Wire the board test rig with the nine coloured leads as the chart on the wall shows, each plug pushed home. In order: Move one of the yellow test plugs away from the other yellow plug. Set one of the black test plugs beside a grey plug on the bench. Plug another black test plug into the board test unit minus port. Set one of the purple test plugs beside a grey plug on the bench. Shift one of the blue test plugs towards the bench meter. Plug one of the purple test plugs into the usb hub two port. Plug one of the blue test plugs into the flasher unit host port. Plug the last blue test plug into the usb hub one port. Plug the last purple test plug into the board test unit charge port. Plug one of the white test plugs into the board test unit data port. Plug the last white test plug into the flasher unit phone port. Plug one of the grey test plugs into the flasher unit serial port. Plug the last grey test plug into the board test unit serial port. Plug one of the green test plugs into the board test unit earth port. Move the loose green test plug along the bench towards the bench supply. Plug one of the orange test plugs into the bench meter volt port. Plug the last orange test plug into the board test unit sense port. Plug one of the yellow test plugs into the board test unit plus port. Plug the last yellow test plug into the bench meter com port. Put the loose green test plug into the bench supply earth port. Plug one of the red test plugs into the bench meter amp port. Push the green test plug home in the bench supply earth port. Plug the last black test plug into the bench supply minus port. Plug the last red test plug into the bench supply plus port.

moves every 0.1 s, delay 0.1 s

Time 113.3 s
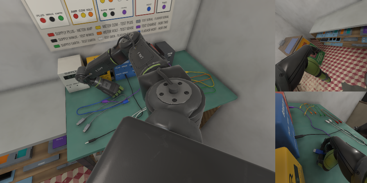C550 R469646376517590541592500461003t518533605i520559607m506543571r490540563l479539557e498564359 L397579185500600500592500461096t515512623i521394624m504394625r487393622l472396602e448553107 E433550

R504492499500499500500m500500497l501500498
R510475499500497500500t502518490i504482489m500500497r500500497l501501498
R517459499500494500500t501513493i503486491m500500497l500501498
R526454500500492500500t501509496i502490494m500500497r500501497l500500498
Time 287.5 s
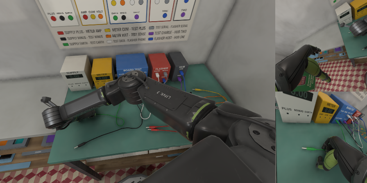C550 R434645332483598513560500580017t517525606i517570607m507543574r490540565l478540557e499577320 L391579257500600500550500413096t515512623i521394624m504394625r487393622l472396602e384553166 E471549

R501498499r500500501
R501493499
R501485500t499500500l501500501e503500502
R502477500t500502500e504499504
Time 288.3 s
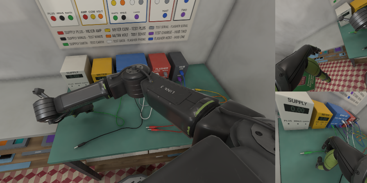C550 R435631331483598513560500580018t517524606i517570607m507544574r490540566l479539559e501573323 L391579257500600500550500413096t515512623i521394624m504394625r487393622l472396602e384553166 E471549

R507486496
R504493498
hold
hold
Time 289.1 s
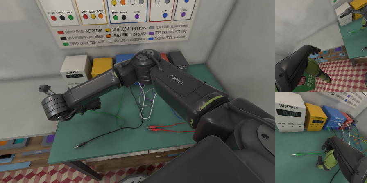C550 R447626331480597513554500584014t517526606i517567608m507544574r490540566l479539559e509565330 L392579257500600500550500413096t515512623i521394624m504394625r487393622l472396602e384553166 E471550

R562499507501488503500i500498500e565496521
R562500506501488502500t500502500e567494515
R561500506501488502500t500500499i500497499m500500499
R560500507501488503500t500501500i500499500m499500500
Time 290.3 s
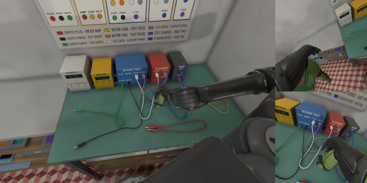C550 R523627341463593500503502600010t518529607i518564608m506544575r490540566l479539559e609555310 L391579257500600500550500413096t515512623i521394624m504394625r487393622l472396602e383553165 E471550

R558501506500489503500
R554500506501489503500
R547501506501490503500
R537506506500493502500
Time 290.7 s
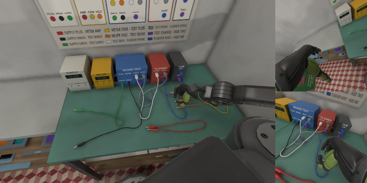C550 R548627344459591494487501599010t518529607i518564608m506544575r490540567l479539559e623550280 L391579257500600500550500413096t515512623i521394624m504394625r487393622l472396602e383553166 E471550

R528512505500494502500
R517514504
R507514502
R501509500
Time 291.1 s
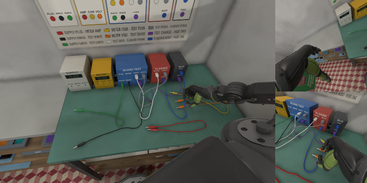C550 R559633345457590491480500598010t518529607i518564608m506544575r490540567l479539559e622540281 L391579257500600500550500413096t515512623i521394624m504394625r487393622l472396602e383553166 E471549

hold
R499500499
hold
hold
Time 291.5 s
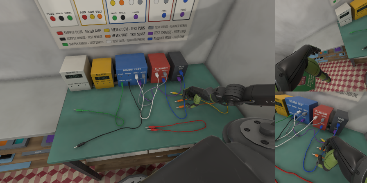C550 R559634345457590491481500598010t518529607i518564608m506544575r490540567l479539559e622542281 L391579257500600500550500413096t515512623i521394624m504394625r487393622l472396602e383553166 E471550

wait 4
R499500500
hold
hold
R497508500
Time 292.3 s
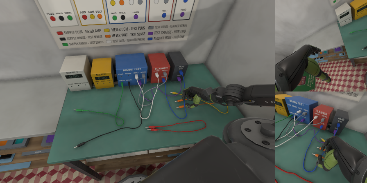C550 R558634345457590491481500598010t518529607i518564608m506544575r490540567l479539559e622543281 L391579257500600500550500413096t515512623i521394624m504394625r487393622l472396602e383553166 E471550

R494516499500499500500
R494518499
R496517499
R498514500
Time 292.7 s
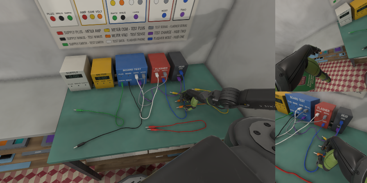C550 R557640345457590491479500598010t518529607i518564608m506544575r490540567l479539559e623549282 L391579257500600500550500413096t515512623i521394624m504394625r487393622l472396602e383553166 E471550

R500510500
R504506500
R507503501m500500499
hold
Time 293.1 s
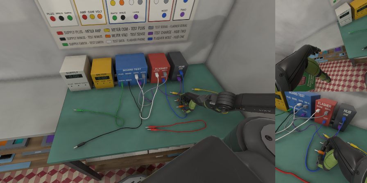C550 R557645345457590491479500598010t518529607i518564608m506544575r490540567l479539559e622553282 L391579257500600500550500413096t515512623i521394624m504394625r487393622l472396602e383553166 E471550

hold
Rm500499500
hold
hold
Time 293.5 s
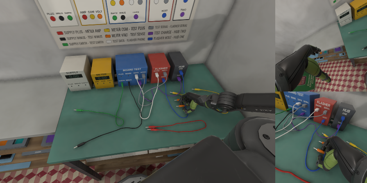C550 R558645345457590491479500598010t518529607i518564608m506544574r490540567l479539559e622553283 L391579257500600500550500413096t515512623i521394624m504394625r487393622l472396602e383553166 E471549

hold
Ri499500499
Rt499500500m499500499
Rt499505500i500495500
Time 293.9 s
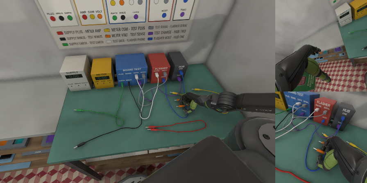C550 R558645345457590491479500598009t518529607i518564608m506543574r490540567l479539559e622553283 L391579257500600500550500413096t515512623i521394624m504394625r487393622l472396602e383553166 E471549

Rm500500499
Rt500505500m501500500
Ri501495500
Ri501495500m500500501
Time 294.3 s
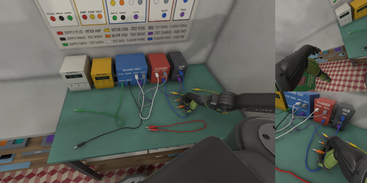C550 R558645345457590491479500598003t517534607i518560608m506543573r490540567l479539559e622553283 L391579257500600500550500413096t515512623i521394624m504394625r487393622l472396602e383553166 E471550

R500500500t500501500i501495500
Rt500499499i500498499
Rt501508495i502490494m500500498r500500498l500500499
Rt502517490i503484489m500500497r500500497l500500497
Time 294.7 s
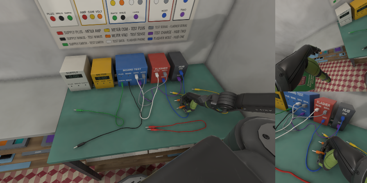C550 R558645345457590491479500598001t518534607i519557609m506543574r490540567l479539559e622553283 L391579257500600500550500413096t515512623i521394624m504394625r487393622l472396602e383553166 E471549

Rt502518490i503484489m500500497
R500498500t501513493i501488493m500500497r500500497
R500495500t500509496i501491496m500500497r500500497l501501498
R497489499i501491495m500500497l501501498
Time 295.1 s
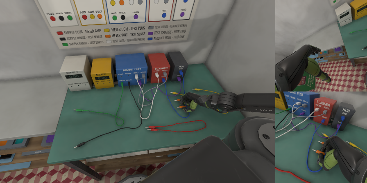C550 R558645345457590491479500598000t518536606i520555607m506544571r490540563l479540557e622552283 L391579257500600500550500413096t515512623i521394624m504394625r487393622l472396602e383553166 E471550

R489481498t501510495i501490495m500500497r500500497l501501498
R482477496m500500497r500500497l500500498
R483480496
R487487497m500500497r500501497l500500498
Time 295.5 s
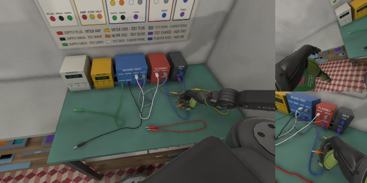C550 R554638344457590491480500598000t517535607i524554608m506544567r490540560l479541554e623550281 L391579257500600500550500413096t515512623i521394624m504394625r487393622l472396602e383553166 E471549

R494494498
R498498500
Rm500501498r499501499l500501499
hold
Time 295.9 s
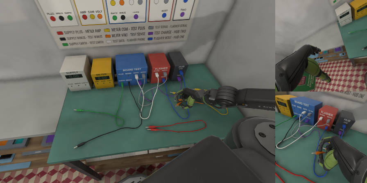C550 R551635343457590491480500598000t516535607i526553608m506544564r490541557l479541552e623550280 L391579257500600500550500413096t515512623i521394624m504394625r487393622l472396602e383553166 E471549

hold
R498499499r500501499
R496500499t502508496i495494497l500500499
R494500499t502506497i495496498r500502499
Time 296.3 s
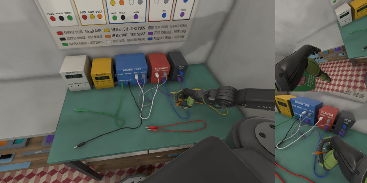C550 R551635343457590491479500598000t516535607i525553608m506545563r490542556l478542552e623550280 L391579257500600500550500413096t515512623i521394624m504394625r487393622l472396602e383553166 E471549

R493501498t502505497i495496498
R493500498t501504498i498496498r500501500
R494500498t500503498m500500501r500499501l501500501
R494501498m500500503r500499502l501499502
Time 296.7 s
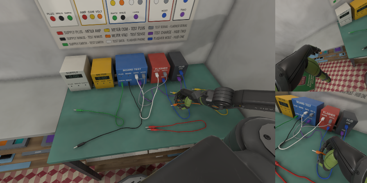C550 R548635342457590491479500598000t517535607i519555609m506545563r490543556l478542551e623552280 L391579257500600500550500413096t515512623i521394624m504394625r487393622l472396602e383553166 E471549

R493501498i501497498r500499503l501499503
R494500498m500499503r500499503
R496500499m500499502
Rl500500501
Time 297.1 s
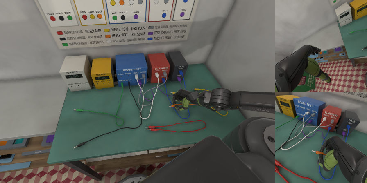C550 R546636341457590491480500598000t517534607i519555608m506544566r490542559l479541554e623554281 L391579257500600500550500413096t515512623i521394624m504394625r487393622l472396602e383553166 E471549

hold
hold
R490496497499506499500t500505498i501494497
R480492496496513496500t500507497i501492496m500501499r500501498l500500499
R473488497493518493500m500501498l500501498
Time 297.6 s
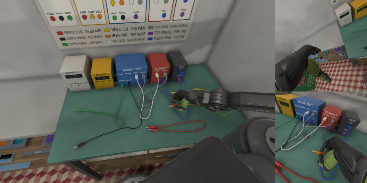C550 R544636341457590491483501599000t517534607i519555608m506544567r490541560l478540554e623556281 L391579257500600500550500413096t515512623i521394624m504394625r487393622l472396602e383553166 E471549

R469486497489521492500t500509496i501491495m500500497r500501497
R467486497488523492500t500510495i502490493m500500497l501501498
R465488497487523493500t500512494i502489492m500501498e457482574 Le500499500
R463490497487523495500t501513494i503487491r500501499l500500499e449484569
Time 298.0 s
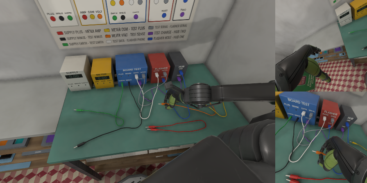C550 R531630339465593490515515598000t516534607i519554608m506544564r490543557l478541552e615556301 L391579257500600500550500413096t515512623i521394624m504394625r487393622l472396602e383553166 E471550

R462492497488524496500t501514493i503486490e444489560
R460493498491525498500t501514492e440490551
R459496499494526499500
R460496501498526499500i503485489
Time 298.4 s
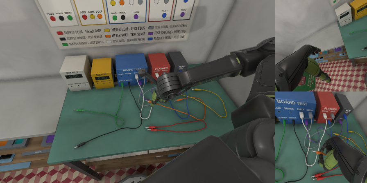C550 R515627338466593488550529582000t515535607i519554608m506545563r490543556l478541551e591550327 L391579257500600500550500413096t515512623i521394624m504394625r487393622l472396602e383552165 E471550

R462496501502526499500
R463496500505526497500e432498521 Le499506502
R464497501507525495500e428497514
R463497505509524494500e430501507
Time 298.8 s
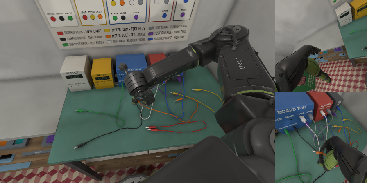C550 R498625339467594503579526556000t515535607i519554608m506545563r490543556l478541551e563549339 L391579257500600500550500413096t515512623i521394624m504394625r487393622l472396602e383552165 E471549

R462498509509524493500t500514493e429501500
R460501516508522492500t499510495i502489492m500500499r500500499e429498494 Le500501501
R458502524507520492500t500512494i503487491e433502487
R462504528505517493500t501513493i503486489
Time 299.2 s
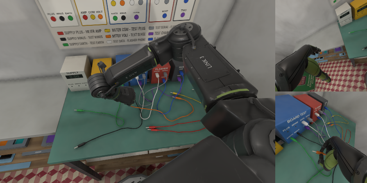C550 R481626344483595525596510526000t514535606i519554608m506545563r490543556l478541551e532549339 L391579257500600500550500413096t515512623i521394624m504394625r487393622l472396602e384553165 E471549

R467506529503513495500
R473509529502510497500t503513493i504485488
R483515526502507499500
R492519521501503500500
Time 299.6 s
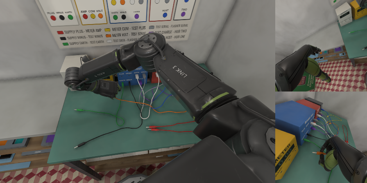C550 R466628357498595532600500505000t512535606i519554608m506545562r490543556l478541551e510555332 L391578257500600500550500413096t515512623i521394624m504394625r487393622l472396602e384553166 E471550

R497516515
R500511509
Rt502511495i503487491
Rt503507497i502492494
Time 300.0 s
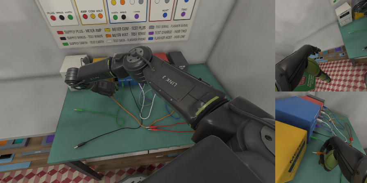C550 R463635363500594533600500502000t513535606i519554608m506545562r490543556l478541551e504561327 L392578257500600500550500413096t515512623i521394624m504394625r487393622l472396602e384553166 E471549

R502499500t504506498i502493495
hold
hold
Ri500493496
